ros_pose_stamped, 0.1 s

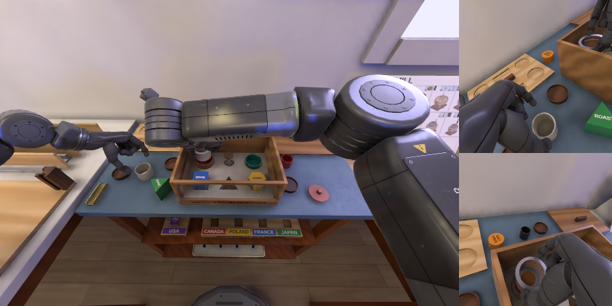R 547 86 103, 25 23 -94, 70 -72 1, 35, tips 15 13 124, 15 81 125, 6 45 63, -10 42 56, -22 42 51. L 517 291 70, -12 -32 -94, -94 35 0, 39, tips 15 -9 124, 15 -84 126, 6 -43 74, -10 -40 66, -21 -39 59. Base. Head 0 32. Camera 202 3 432, 70 0 -72, 0 -100 0
right_pose: {position: {x: 0.5466, y: 0.0863, z: 0.1029}, orientation: {x: -0.912, y: -0.372, z: -0.162, w: 0.062}}
right_gripper: {position: 0.0350}
right_thumb: {thumb_x: 0.0147, thumb_y: 0.0130, thumb_z: 0.1243}
right_index: {index_x: 0.0148, index_y: 0.0814, index_z: 0.1251}
right_middle: {middle_x: 0.0062, middle_y: 0.0446, middle_z: 0.0629}
right_ring: {ring_x: -0.0096, ring_y: 0.0420, ring_z: 0.0559}
right_little: {little_x: -0.0218, little_y: 0.0417, little_z: 0.0509}
left_pose: {position: {x: 0.5174, y: 0.2911, z: 0.0696}, orientation: {x: 0.561, y: -0.809, z: 0.098, w: 0.142}}
left_gripper: {position: 0.0394}
left_thumb: {thumb_x: 0.0152, thumb_y: -0.0094, thumb_z: 0.1244}
left_index: {index_x: 0.0153, index_y: -0.0840, index_z: 0.1255}
left_middle: {middle_x: 0.0065, middle_y: -0.0435, middle_z: 0.0743}
left_ring: {ring_x: -0.0097, ring_y: -0.0404, ring_z: 0.0660}
left_little: {little_x: -0.0215, little_y: -0.0391, little_z: 0.0593}
base: {forward: 0.0000, left: 0.0000, turn_left: 0.000}
head: {pan: -0.002, tilt: 0.561}

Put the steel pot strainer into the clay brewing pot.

right_pose: {position: {x: 0.5466, y: 0.0843, z: 0.1036}, orientation: {x: -0.912, y: -0.372, z: -0.162, w: 0.061}}
right_gripper: {position: 0.0199}
right_thumb: {thumb_x: 0.0161, thumb_y: 0.0278, thumb_z: 0.1223}
right_index: {index_x: 0.0161, index_y: 0.0669, index_z: 0.1234}
right_middle: {middle_x: 0.0061, middle_y: 0.0446, middle_z: 0.0628}
right_ring: {ring_x: -0.0097, ring_y: 0.0421, ring_z: 0.0556}
right_little: {little_x: -0.0212, little_y: 0.0409, little_z: 0.0516}
left_pose: {position: {x: 0.5173, y: 0.2891, z: 0.0692}, orientation: {x: 0.561, y: -0.809, z: 0.098, w: 0.142}}
left_gripper: {position: 0.0395}
left_thumb: {thumb_x: 0.0153, thumb_y: -0.0093, thumb_z: 0.1244}
left_index: {index_x: 0.0154, index_y: -0.0842, index_z: 0.1255}
left_middle: {middle_x: 0.0064, middle_y: -0.0435, middle_z: 0.0744}
left_ring: {ring_x: -0.0098, ring_y: -0.0404, ring_z: 0.0653}
left_little: {little_x: -0.0212, little_y: -0.0390, little_z: 0.0588}
base: {forward: -0.0001, left: 0.0000, turn_left: 0.000}
head: {pan: -0.003, tilt: 0.559}
